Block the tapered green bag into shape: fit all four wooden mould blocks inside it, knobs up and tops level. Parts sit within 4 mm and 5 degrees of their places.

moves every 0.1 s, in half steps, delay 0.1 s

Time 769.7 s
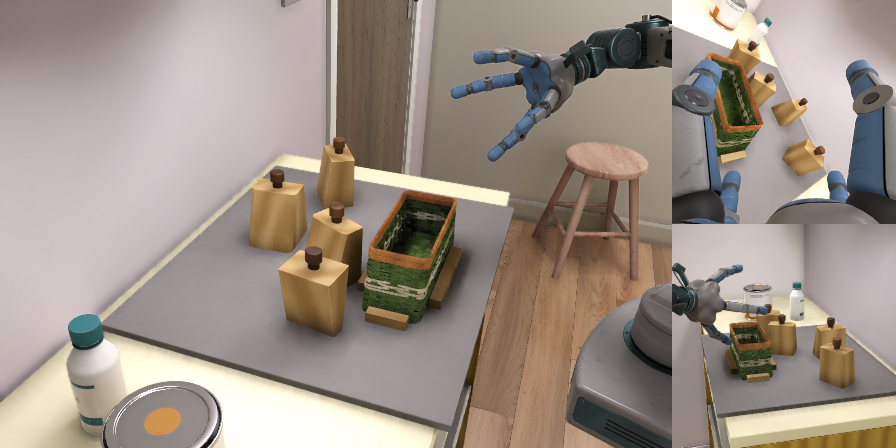C531 R566591504412529462461501592160t500407658i593500658m500593658r407500658e663565486

hold
R500494500
R500480500e500482500
R500464500e500464500
R500452500e500454500
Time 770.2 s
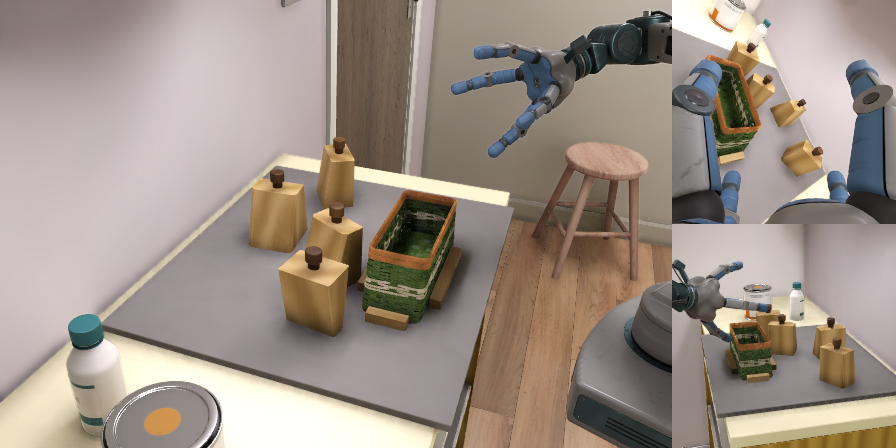C531 R566588504412529462461501592160t500407658i593500658m500593658r407500658e663564486

R500450500e500456500
R500454500e500458500
R500458500e500458500
R500464500e500458500
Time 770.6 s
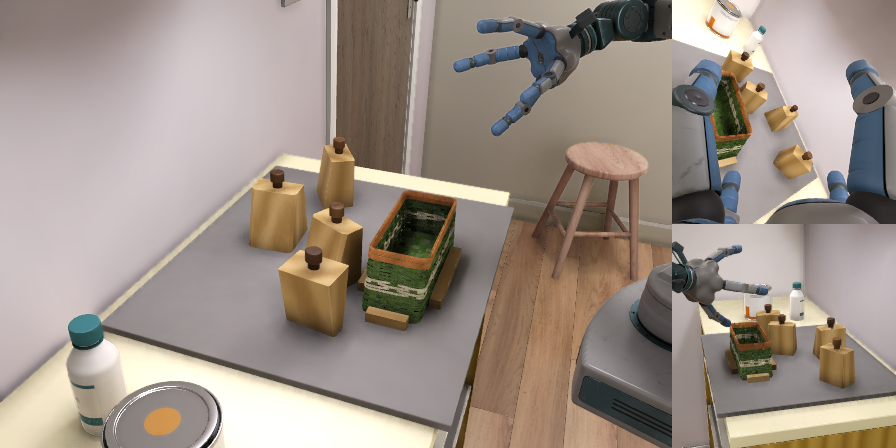C531 R566578504412529462461501592160t500407658i593500658m500593658r407500658e663554486

R500480500e500468500
hold
hold
hold
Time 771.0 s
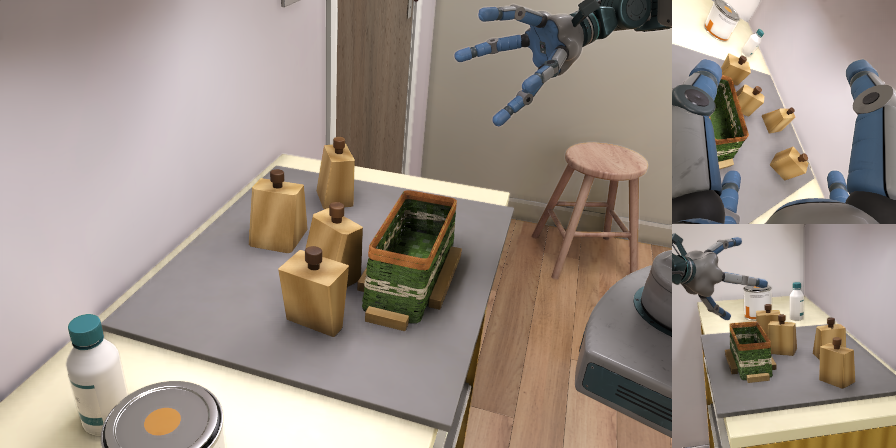C531 R566575504412529462461501592160t500407658i593500658m500593658r407500658e663548486

hold
hold
R490502495502500496500t500508500i492500500m500492500r508500500
R479508487501502490500t500512500i488500500m500488500r512500500
R463516476503506482500t500511500i489500500m500489500r511500500
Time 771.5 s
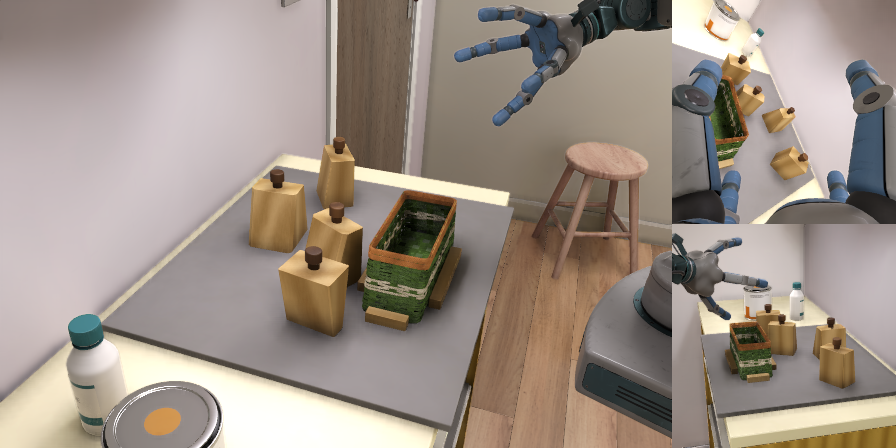C531 R566575503412530462461501592160t500409658i592500658m500592658r408500658e663548486

R450522465504508474500t500511499i490500499m500490499r510500499
R439528458506510470500t500511500i489500500m500489500r511500500
R433530456508512465500t500511500i489500500m500489500r511500500
R431532454508512465500t500512500i489500500m500489500r511500500
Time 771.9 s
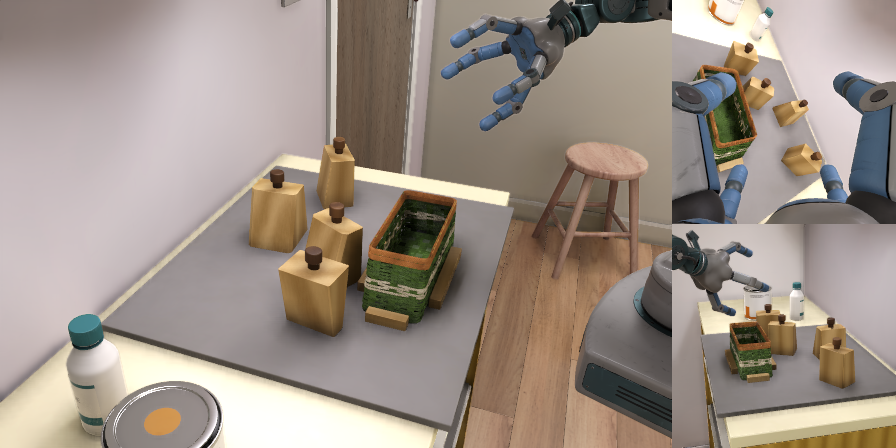C531 R556580497417546467466505594133t500425657i577500658m500577658r423500658e660546481

R429530452508514465500t500511500i489500500m500489500r511500500
R429532452510516465500t500511500i489500500m500489500r511500500
R429532452510516467500t500512500i489500500m500489500r511500500
R429532454510516467500t500512500i489500500m500489500r511500500
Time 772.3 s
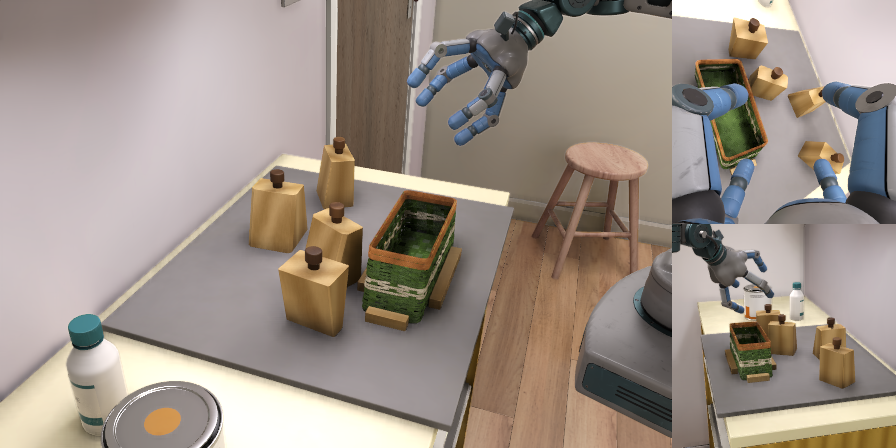C531 R541587487429567478476507597106t500439658i564500658m500564658r436500658e653546482

R429532454512516467500t500512500i488500500m500488500r512500500
R427532452512518469500t500512500i488500500m500488500r512500500
R427534450514518471500t500512500i488500500m500488500r512500500e381522481
R427534450514518471500t500512500i487500500m500487500r513500500
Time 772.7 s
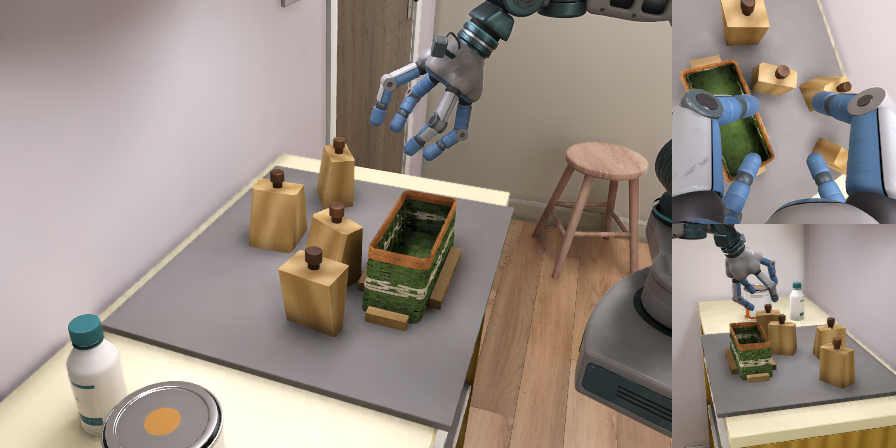C531 R526595478446583491489504599077t500454658i550500658m500550658r450500658e633547483

R429536452514518471500t500506500i487500500m500487500r513500500
R431534456514518473500i497500499m500497499r503500499
R439532458515516475500t500508498i490500497m500490497r510500497
R456524467511512483500t500501499i498500499m500498499r502500499
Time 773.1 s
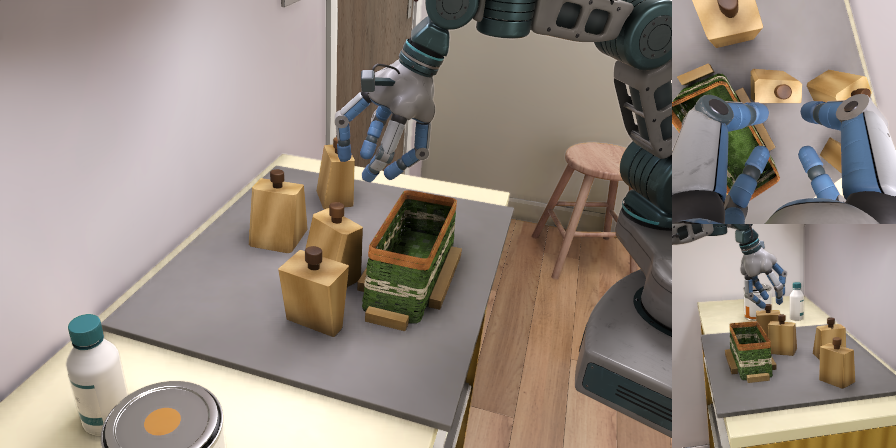C531 R512602469464593505502496600054t500464658i537500658m500537658r463500658e605553476

R473516478509508489500t500506498i489500497m500489497r511500497
R490506493t500509497i484500495m500484495r516500495
Rt500511496i482500494m500482494r518500494
R500502502t500494502i506500503m500506503r494500503
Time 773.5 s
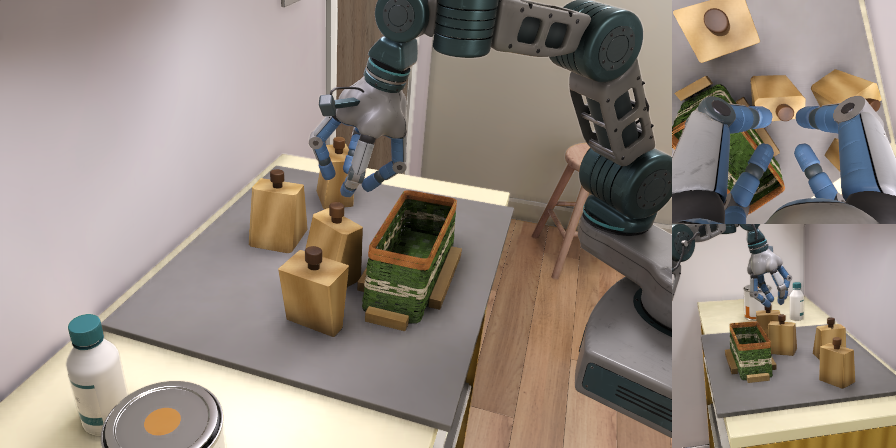C531 R506605464473596512507490599037t500472655i527500655m500527655r473500655e589554467

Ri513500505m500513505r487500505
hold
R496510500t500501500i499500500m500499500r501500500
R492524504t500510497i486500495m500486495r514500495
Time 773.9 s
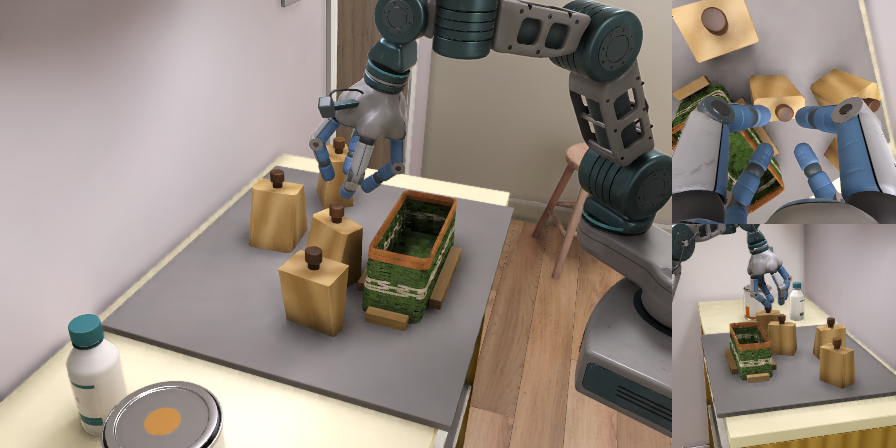C531 R506605464473596512507489599046t500467657i532500657m500532657r468500657e589554467

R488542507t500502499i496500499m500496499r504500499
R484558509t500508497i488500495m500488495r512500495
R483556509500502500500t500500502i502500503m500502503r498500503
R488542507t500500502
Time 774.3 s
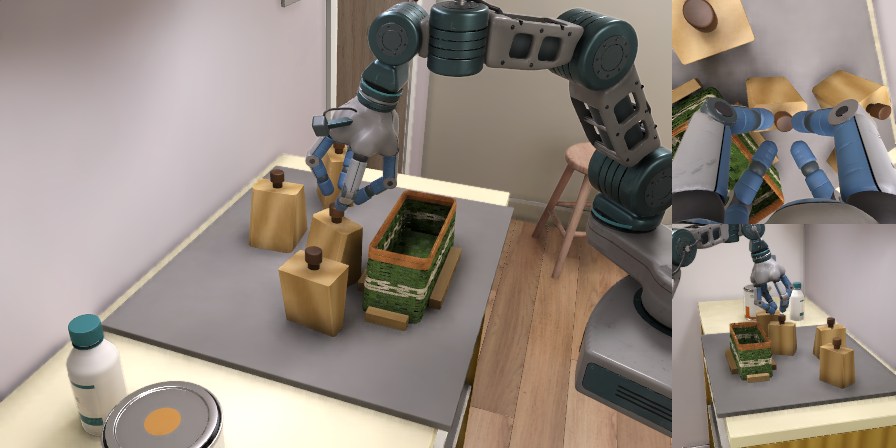C531 R503614465473596513508489599032t500473655i523500654m500523654r477500654e588558468

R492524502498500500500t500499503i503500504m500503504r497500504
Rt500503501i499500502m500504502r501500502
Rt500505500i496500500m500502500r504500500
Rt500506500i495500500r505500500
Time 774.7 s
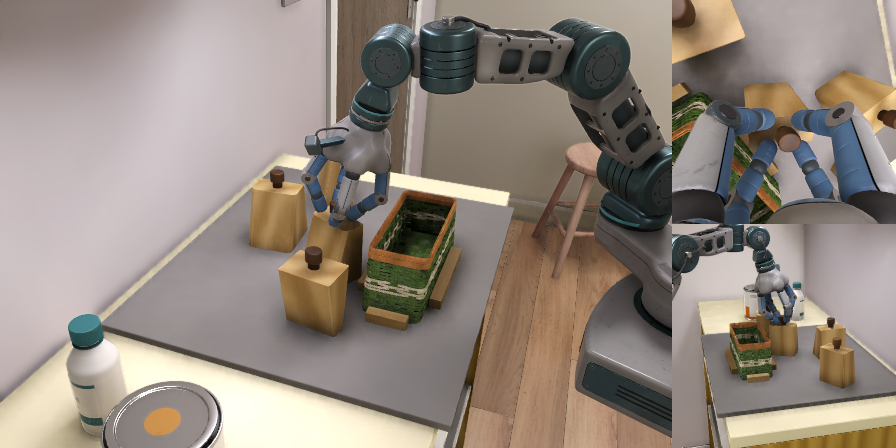C531 R502620467474596512508489599034t500474658i524500658m500527658r476500658e587561469

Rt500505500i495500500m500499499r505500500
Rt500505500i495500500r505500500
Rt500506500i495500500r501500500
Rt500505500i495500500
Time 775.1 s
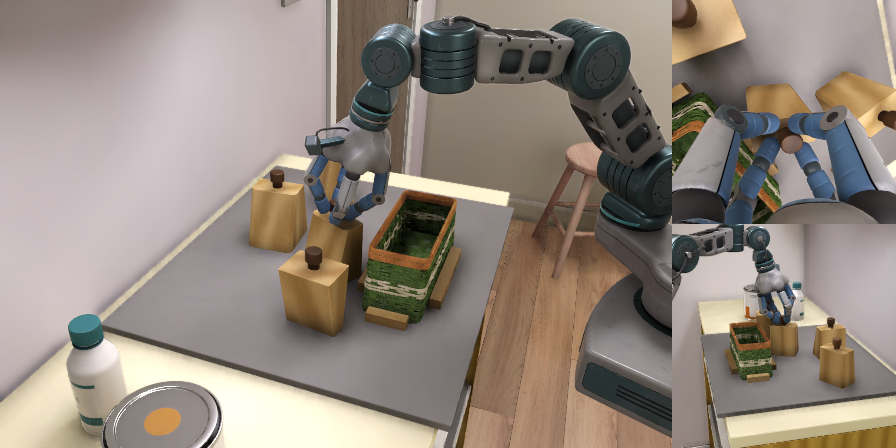C531 R502620466474596512508490599030t500481658i519500658m500530658r480500658e587561469

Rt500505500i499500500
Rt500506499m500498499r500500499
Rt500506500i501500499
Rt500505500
